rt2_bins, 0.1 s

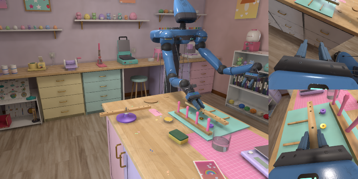R 823 -373 63, 85 4 -53, 5 -100 0, 29. L 724 178 129, 25 -77 -59, -95 -31 0, 40. Base. Camera 1713 -1215 594, -88 34 -33, 37 93 -1

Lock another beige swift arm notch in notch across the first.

0 116 121 138 128 128 128 252 128 128 128 128 128 128 146 128 128 128
